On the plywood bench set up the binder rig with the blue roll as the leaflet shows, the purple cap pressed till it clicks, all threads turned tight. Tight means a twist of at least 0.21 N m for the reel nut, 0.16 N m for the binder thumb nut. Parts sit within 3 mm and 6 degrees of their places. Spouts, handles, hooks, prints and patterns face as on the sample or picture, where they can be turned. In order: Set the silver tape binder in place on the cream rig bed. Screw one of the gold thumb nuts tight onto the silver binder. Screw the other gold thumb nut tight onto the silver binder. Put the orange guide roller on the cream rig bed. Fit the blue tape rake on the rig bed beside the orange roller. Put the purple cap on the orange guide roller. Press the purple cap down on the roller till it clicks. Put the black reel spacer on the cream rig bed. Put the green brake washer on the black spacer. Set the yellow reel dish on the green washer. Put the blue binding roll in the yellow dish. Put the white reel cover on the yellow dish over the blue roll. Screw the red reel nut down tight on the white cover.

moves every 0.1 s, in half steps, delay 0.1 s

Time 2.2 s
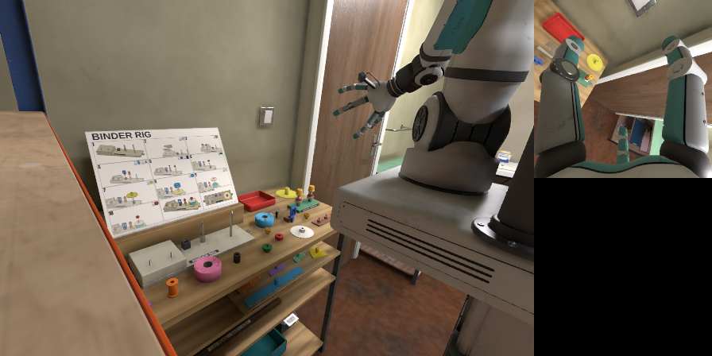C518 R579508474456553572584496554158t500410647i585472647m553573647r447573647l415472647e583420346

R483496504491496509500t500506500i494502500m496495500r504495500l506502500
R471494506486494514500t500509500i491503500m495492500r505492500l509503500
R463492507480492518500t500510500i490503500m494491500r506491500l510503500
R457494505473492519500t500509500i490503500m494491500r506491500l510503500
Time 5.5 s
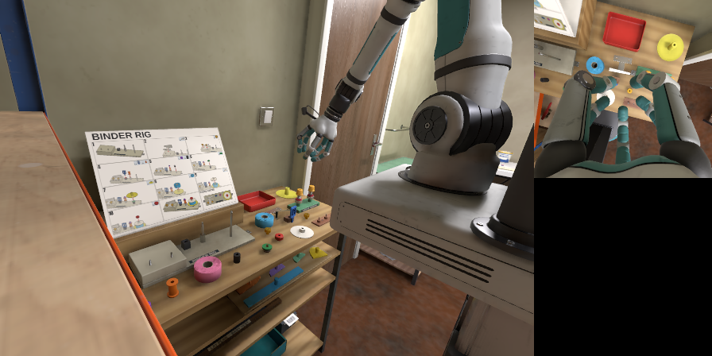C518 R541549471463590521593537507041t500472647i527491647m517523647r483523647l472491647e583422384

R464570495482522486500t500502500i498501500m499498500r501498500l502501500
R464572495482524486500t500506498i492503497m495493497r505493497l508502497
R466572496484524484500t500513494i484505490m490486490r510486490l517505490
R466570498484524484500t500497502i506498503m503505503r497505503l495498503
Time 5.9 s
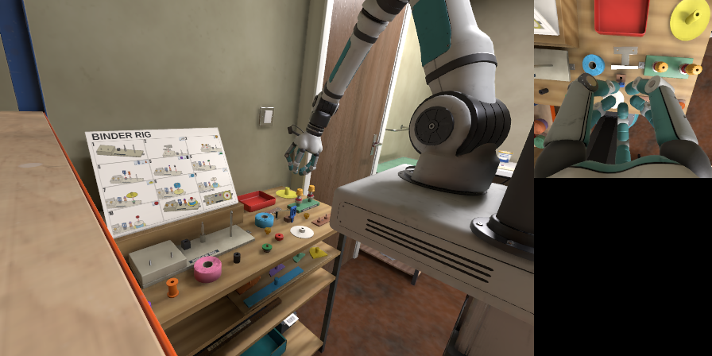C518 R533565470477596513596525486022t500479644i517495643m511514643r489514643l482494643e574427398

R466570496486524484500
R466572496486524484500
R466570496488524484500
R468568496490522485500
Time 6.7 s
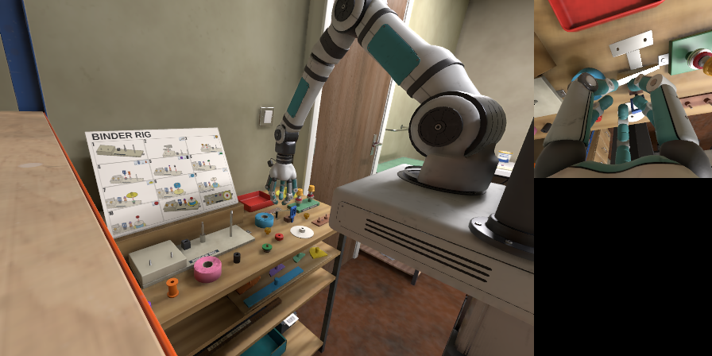C518 R520595469500600500590500457034t500475646i524492646m514520646r486520646l477492646e553448418

R502512498
hold
hold
hold
hold
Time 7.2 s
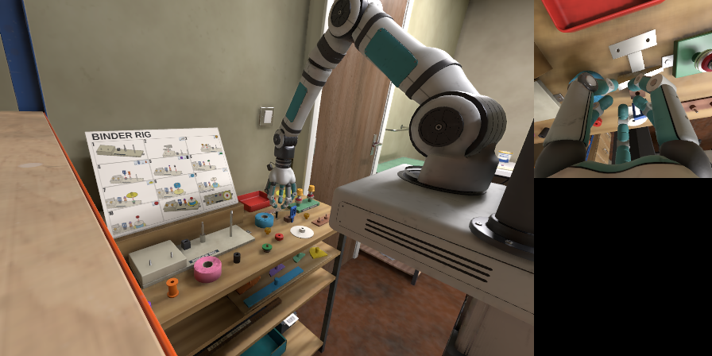C518 R520598468500600500590500456034t500475646i524492646m514520646r486520646l477492646e551451420

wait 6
R502508500
R502520502
R502526502
R502528502t500501500i499500500m499499500r501499500l501501500
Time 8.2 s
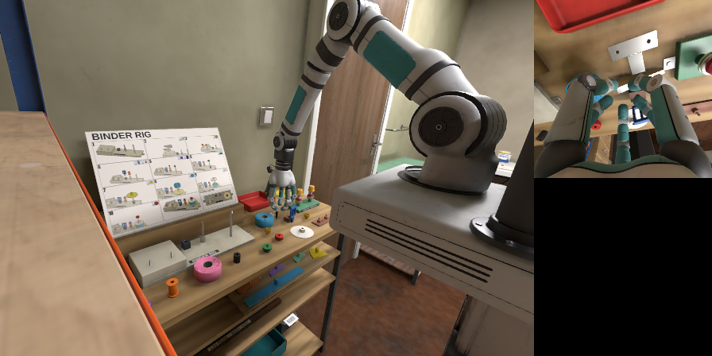C518 R520601469500600500590500456034t500475646i524492646m514520646r486520646l476492646e550452421

R502528500t500504500i496501500m498496500r502496500l504502500
R502522500
R502512498t500504500i496502500m497496500r503496500l505501500
Rt500504500i496502500m497496500r503496500l505501500
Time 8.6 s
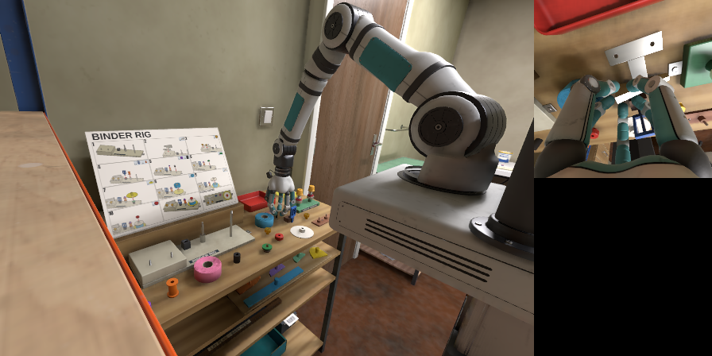C518 R520606469500600500590500456027t500478646i521493647m513517647r487517647l480494647e549457424

Rt500504500i501500500m501500500r503496500l505501500
Rt500504500i501500500m501501500r503496500l505502500
Rt500504500r503496500l500500499
Rt500504500r503496500
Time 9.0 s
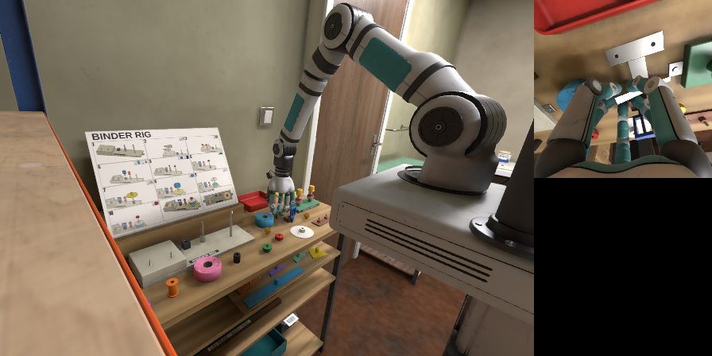C518 R520606469500600500590500456020t500483646i521493647m512518647r490513647l484495647e549457424

Rt500505500r503496500
Rt500505500r503495500
Rt500502499i496502498m498496498r502497498l503501499
Rt500504497i492503496m495492496r505493494l508503497
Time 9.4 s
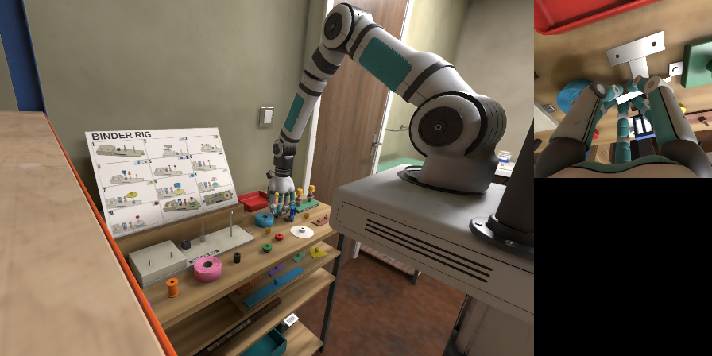C518 R520606469500600500590500456016t500486647i521493647m513518647r492511648l482494646e549457424

Rt500507494i488504494m492489494r508489491l512504494
Rt500508495m494491495
Ri492505496m497493496r506489493l508502496
Rt500505498i498504499m501496499r503492495l504501498
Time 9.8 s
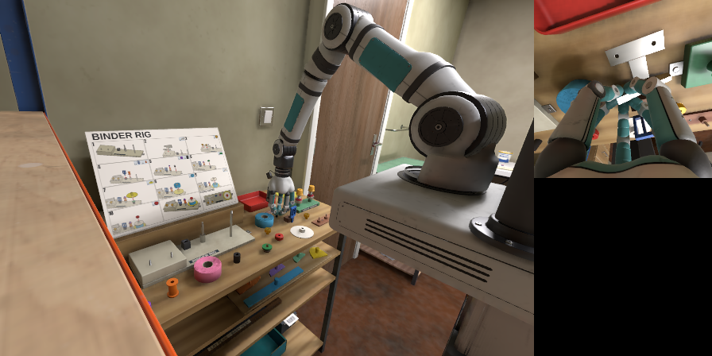C518 R520607469500600500590500456012t500487646i516492645m508515645r494510646l487496645e549457424

R502494500r503491495
R502480500t500505497i498505499
R502462496500498500500r503491495
R499444478500482500500
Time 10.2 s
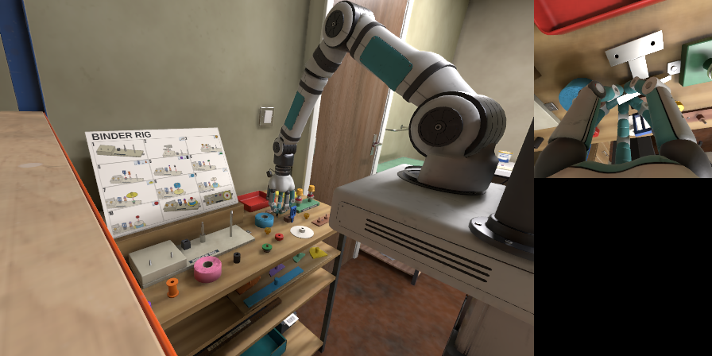C518 R520604469500600500590500457012t500487646i517492646m509515646r494510646l486496645e549456423

R494438453500462500500
R489454424500442500500m501495498r502490495
R486476403500428500500i497506498
R485488393498424500500t500507497i496506497m500494498r503488494l506501497
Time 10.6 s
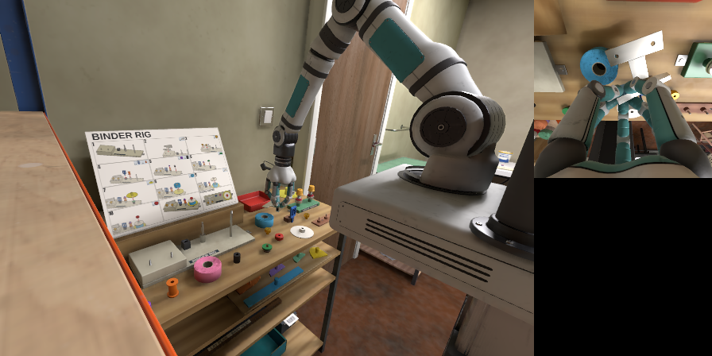C518 R518593456500600500599500489012t500487646i517493646m509515645r493510646l486495645e551445414

R485490391498422500500t500508496i494507496m500493497r503487493l507502496
R481490393498422500500m500492497l508502496
R475490396498422500500r504487492
R462490402498422502500t499508495
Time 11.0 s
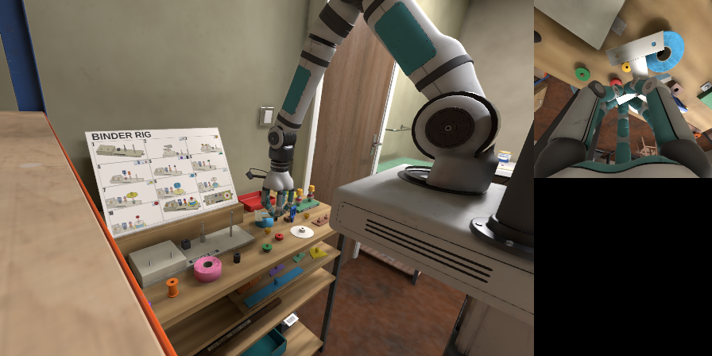C518 R514591433501600500588499547012t500487646i517493645m509515645r493510646l487495645e548439402

R449488409498422502500t499508495r503487492
R436488419498422500500
R422488428498422500500
R413490439496422501500
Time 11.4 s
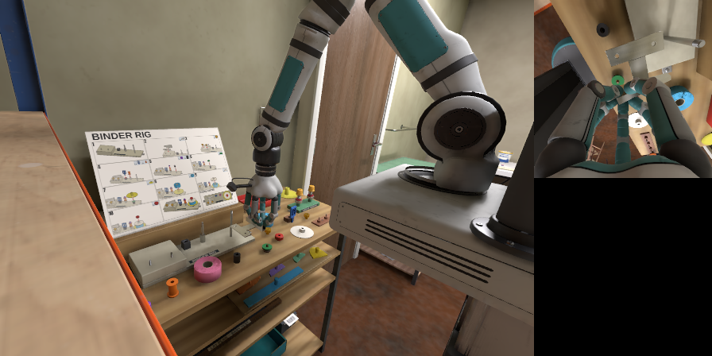C518 R501589413501600500546499589012t500487646i517493645m509515645r493510646l487495645e543436390

R408490450496422501500
R402490461498422502500t499507496i495508496m501492497r502486493
R399490467498422502500
R399490471498422502500
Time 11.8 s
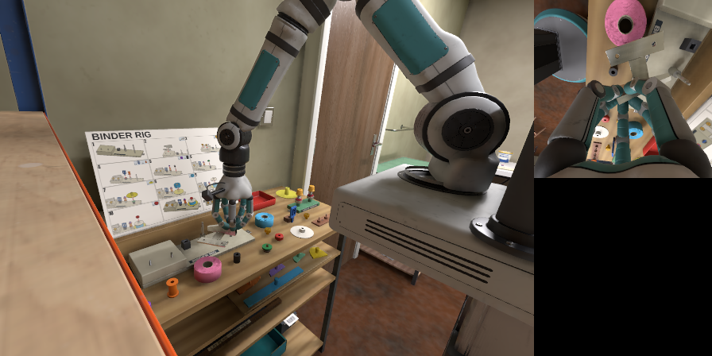C518 R480587403501600499487501599012t500487646i517493645m509515645r493509646l487495645e534440383

R396490475498420502500t499508496
R396490477498420502500
R398492477498424502500
R408496478498434502500
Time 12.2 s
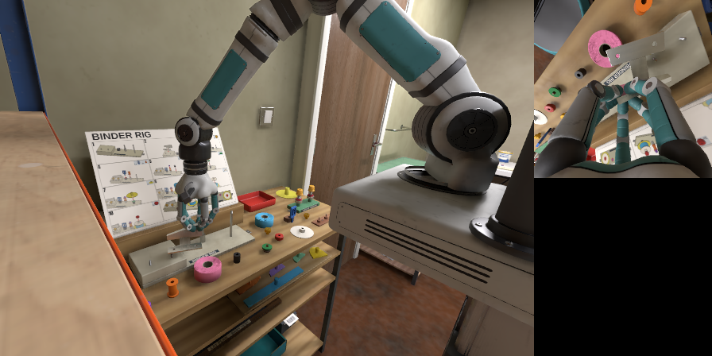C518 R457586397502600499433502574012t500487646i517493645m509515645r493509646l487495645e525448380

R422504480498446502500t499508496i496508497m502492498
R451518488500466502500t499507496i498508498m503494498r502488494l506502497
R478528495500486502500t499506497i498507499m503495499r501490495l505502498
R496518499t499506497r502490495l504502498
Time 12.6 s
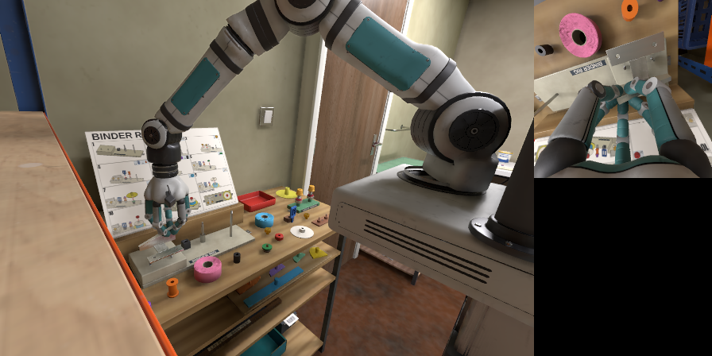C518 R442589393503600498412503547012t500487646i517493645m509515645r493510646l487495645e516457378

R502504500500500502500t499506497
Rt499506497
R502498500500500502500
hold
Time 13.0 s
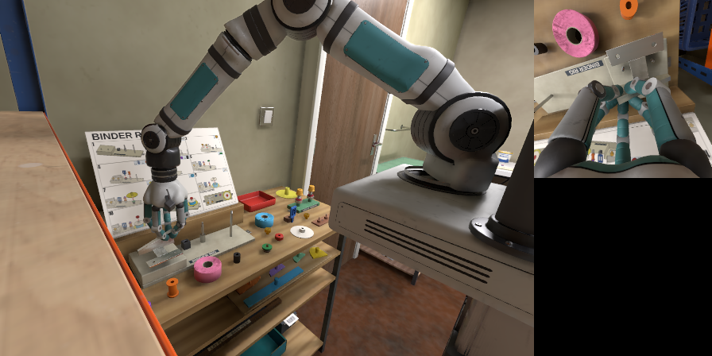C518 R441590393502600498412502547013t500487646i517493646m509515646r493510646l487496645e515459378

hold
R504496501
hold
hold
hold
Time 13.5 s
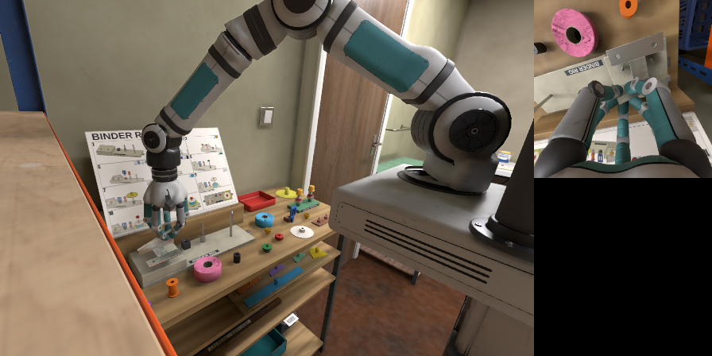C518 R441590393501600498412502547013t500487646i517493646m509515646r493510646l487496645e515459378

R495500509
R485502520498502502500
R483502526496502503500
R485502524
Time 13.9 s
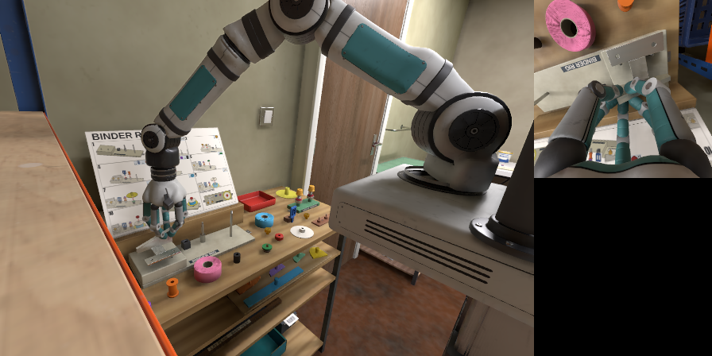C518 R439591396501600497412502547013t500487646i517493646m509515646r493510646l487496645e514461379

R494504515
R499506504500500502500
R502506498
R504506499
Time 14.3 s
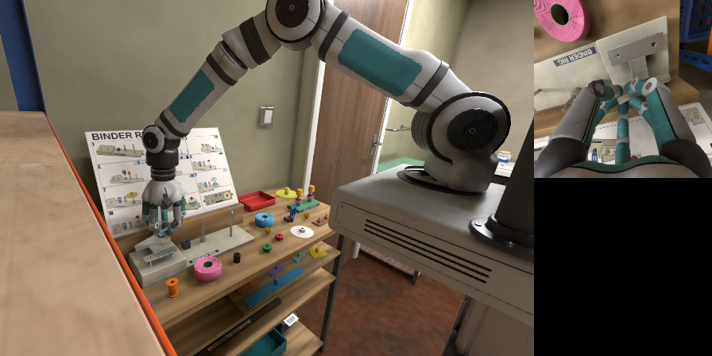C518 R437592399500600496412501547013t500487646i517493646m509515646r493510646l487496645e513464382

R502508500
R502510500
R502506500
hold
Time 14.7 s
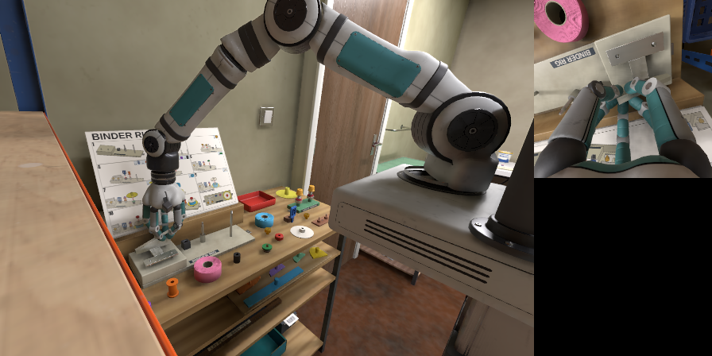C518 R437595399500600496412502547013t500487646i517493646m509515646r493510646l487496645e512465382

hold
hold
hold
R504506501
R504512501t499504497i498504498m501496499r501493496l504501498
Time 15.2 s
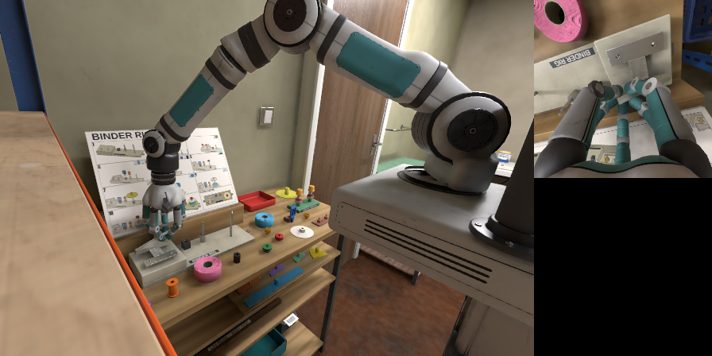C518 R437595399499600496412501547013t500487646i517493646m509515646r493510646l487496645e512465382

Rt500501499i499502499m501499499r500497498l501500499
Rt500499500i501500500m501500500r500501500l499500500
Rm501501500
Rt500499500i501500500r499500500l499500500
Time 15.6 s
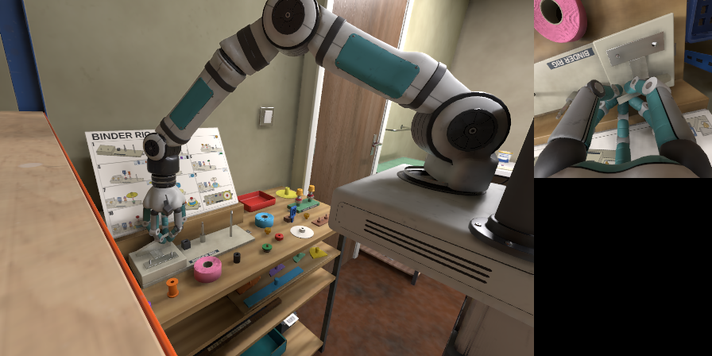C518 R437597399499600496412501547015t500486646i518492646m509516646r493511646l486495645e512466382

Rt500499500i502500500m501501500r499500500
Rt500497500i504500500m503502500r497502500l497499500
R502492498t500497500i505500500m503503500r497503500
R502488498i503500500m502502500r498502500l498499500
Rt500497500r498503500
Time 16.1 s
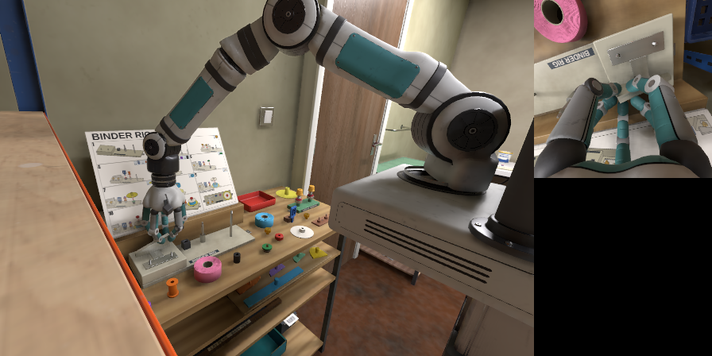C518 R437596398499600496412501547021t500482646i522492646m512519646r490513646l483495645e512466382

Ri499500500r498503500l498499501
Rt500498500i499501500m501499501r498503500
Ri498501500m500498501l498499501
R502494500
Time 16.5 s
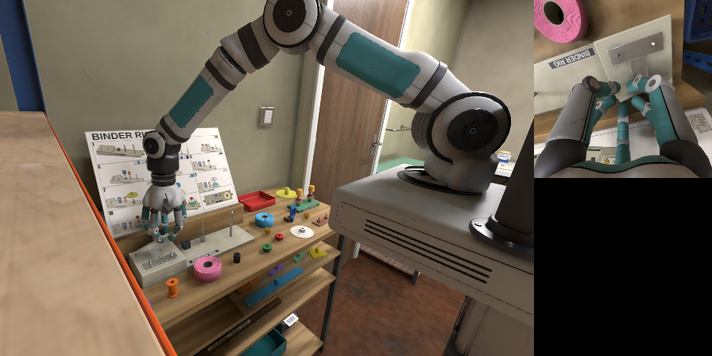C518 R437596398499600496412501547026t500480646i522492646m513519646r488516646l482494646e512466382

R504478501l499500501
R508462501500498500500t500497500i501500500m501501500r498502500l497499501
R534456504500484500500m501501500
R563458510502468500500
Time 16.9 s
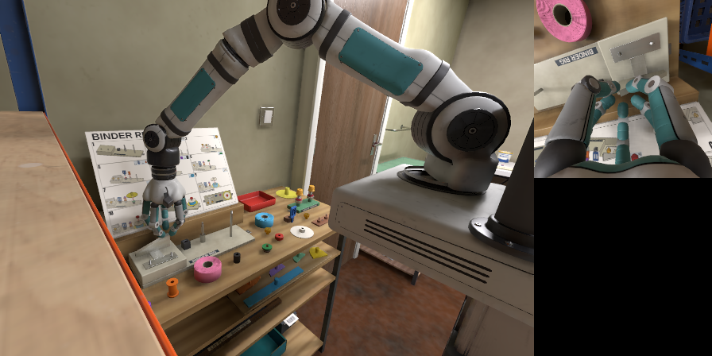C518 R438590399499600496411501545028t500478646i521493646m513518647r487518646l480493647e514463381

R589476515502456502500l499500500
R603494517502448502500
R609504516502444500500
R609504518502442500500
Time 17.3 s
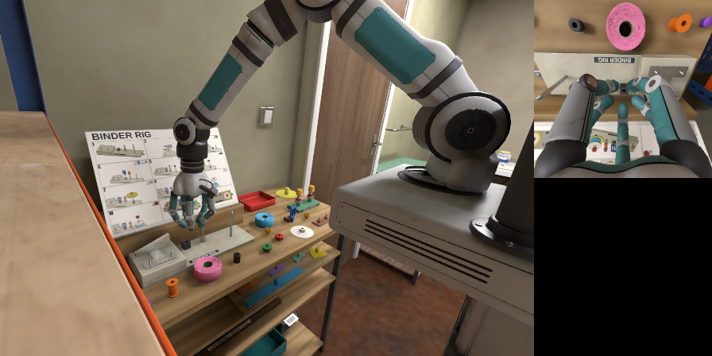C518 R458587402499600497401499512030t500477646i522493646m513519647r486519646l478493647e523450382

R608506522502442500500
R607506528502442500500
R604506535502442500500
R599506545502442500500
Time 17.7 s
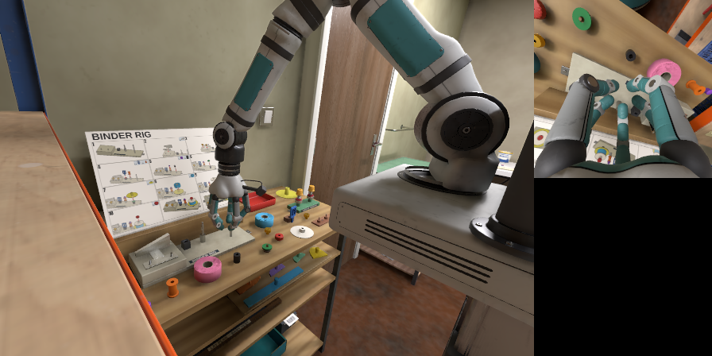C518 R481588408499600498405498468030t500477646i522493646m513519647r486519646l478493647e533442385

R591506558502442498500
R582506571502442498500
R570508581502442498500
R557512588502444500500
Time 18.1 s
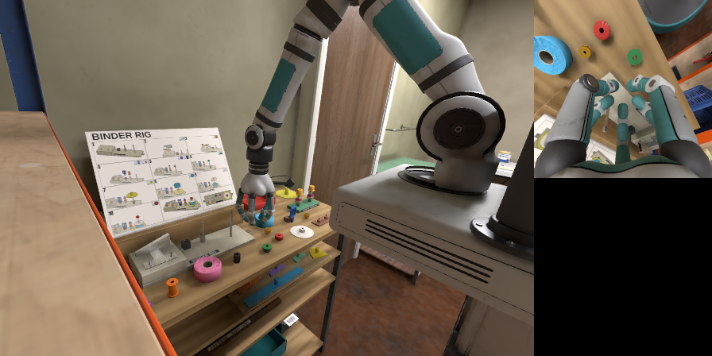C518 R500590422500600499428499431030t500477646i522493646m513519647r486519646l478493647e541439393

R546524580502450500500
R538536565502460498500
R523542539502476498500
R510538515502490500500
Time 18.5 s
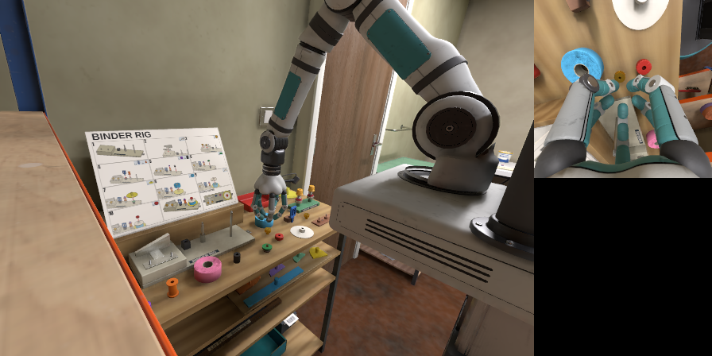C518 R509597438500600499455500411030t500477646i522493646m513519647r486519646l478493647e544443404

R504522502
hold
hold
hold
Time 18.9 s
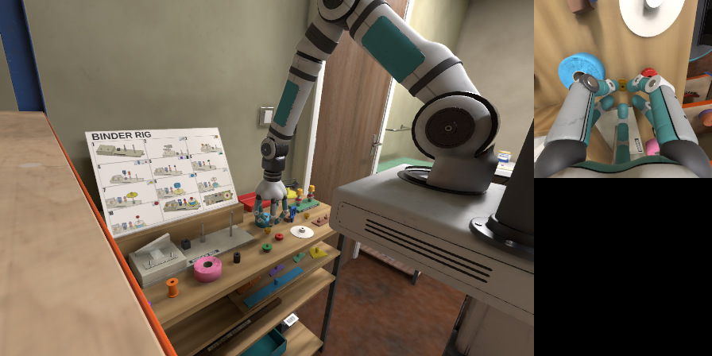C518 R509601439500600500457500410030t500477646i522493646m513519647r486519646l478493647e542447407

hold
R502508500
R502520500
R502528500
R502530500t500501500i499500500m499498500r501499500l502501500
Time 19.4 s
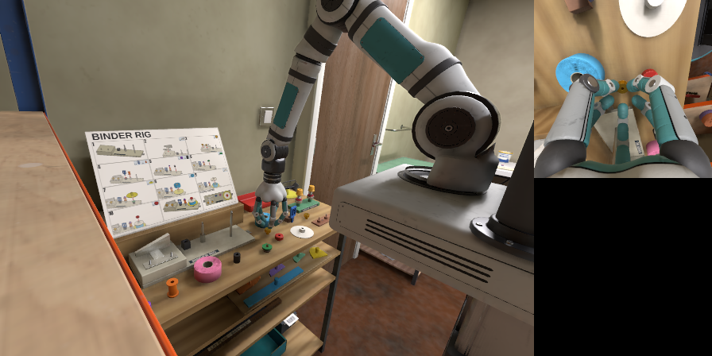C518 R509603439500600500457500410030t500477646i522493646m513519647r486519646l478493647e541448408

R502526500t500504500i496501500m497496500r503496500l505502500
R502522500m497496500
Rt500504500i496502500m497495500r503496500l505502500
R502502498t500504500i496502500m497495500r503496500l506502500
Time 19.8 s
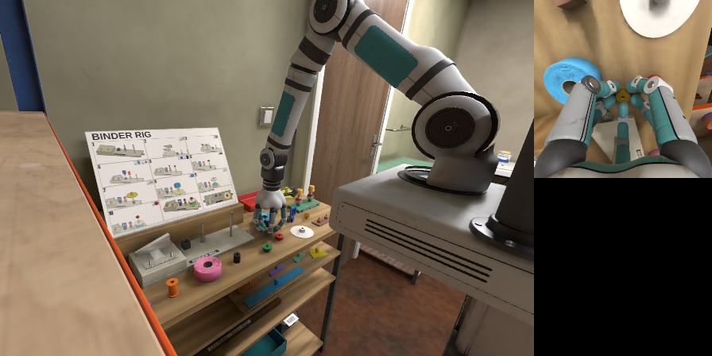C518 R509609439500600500457500410024t500480646i519493646m511516647r488516647l482494647e538453411

Rt500504500i496502500m499499499r503496500l501500499
Rt500499500i501500500r503496500l501500499
Rt500504497i493502496m495492495r504495496l509503495
Rt500509495i487504492m491486492r508489492l516505492
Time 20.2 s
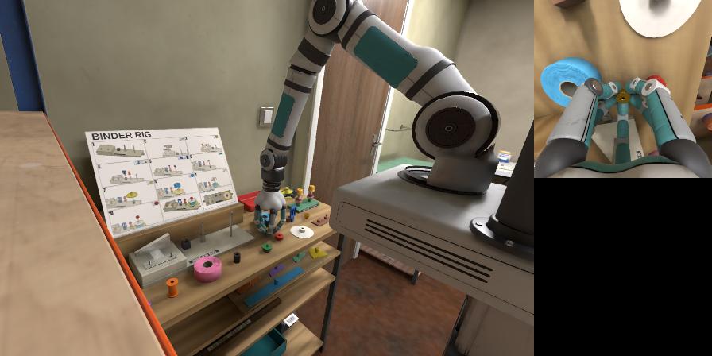C518 R509610439500600500457500410020t500481647i518494647m510515647r490513648l483495647e538453411

R502496500t500514493i481506489m488483489r511486489l520507489
R502480500i482507489r510486490l519506489
R501464494500496500500l519505489
R490460468500488500500i483507490l519504489
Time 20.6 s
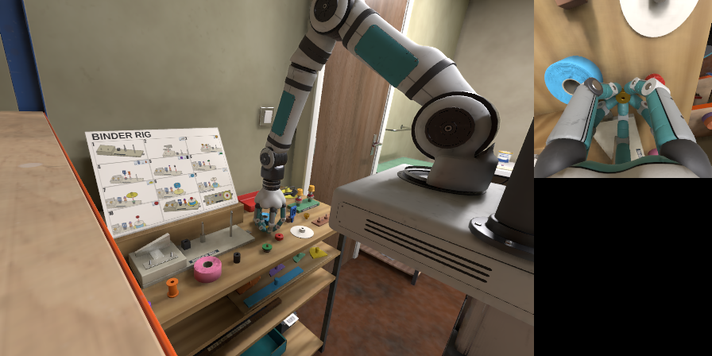C518 R509607439500600500458500409017t500482646i517494646m509513647r491512646l485496647e538452410

R477464441500476500500
R468472419500462500500
R461478406500454500500
R458482404500450500500
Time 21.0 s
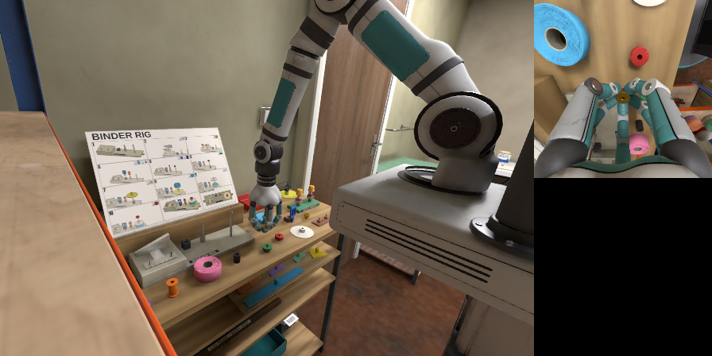C518 R503600425500600501479501402017t500482646i517494646m509513646r491512646l485496647e538445401

R453482407498450500500
R442482416498450500500
R433482423498450502500
R426482430498450502500
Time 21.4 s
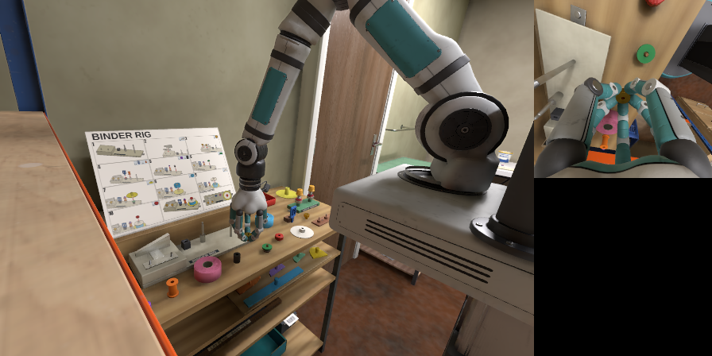C518 R491597405501600501517501401017t500482646i517494646m509513646r491512646l485496647e533443388

R419484439498452500500m490484490l519503489
R414486447498452500500
R409484452500450502500
R407484458500450502500
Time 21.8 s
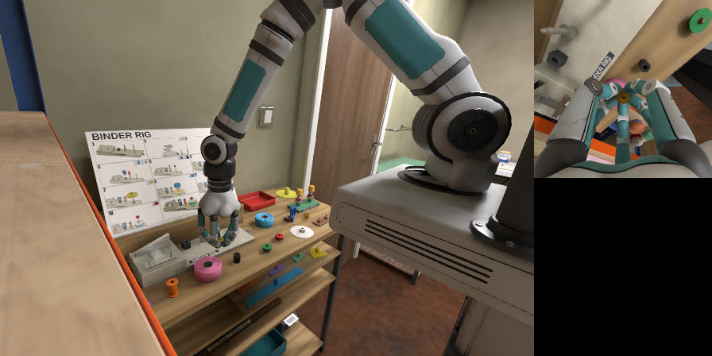C518 R473594391501600500552500415017t500482646i517494646m509513647r491512646l485495647e527445379

R404486462498450502500
R406486464498450502500
R406486464500452502500m491483490
R410486464500458500500
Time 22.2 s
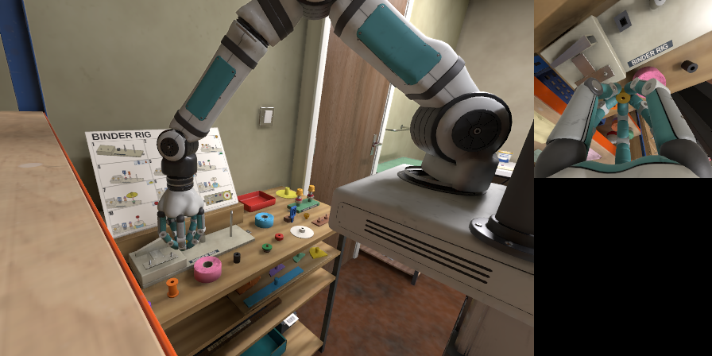C518 R451591383500600500581500441017t500482646i517494646m509513647r491512646l485495647e520451373

R421490468500466500500
R446504479500480502500
R473518491
R492514497
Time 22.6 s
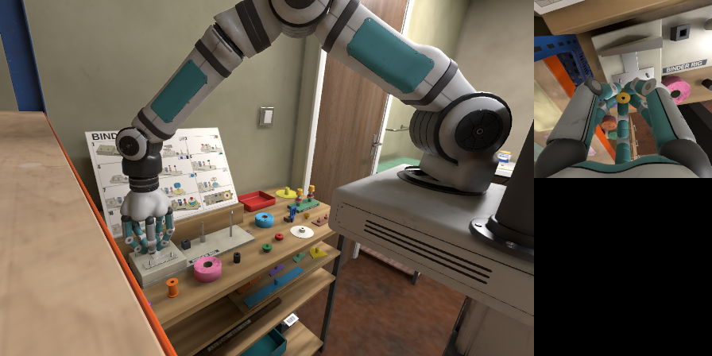C518 R436591377501600500591499459017t500482646i517494646m510513647r491512646l485495647e513460370

hold
R502498498500500502500
hold
R504498501
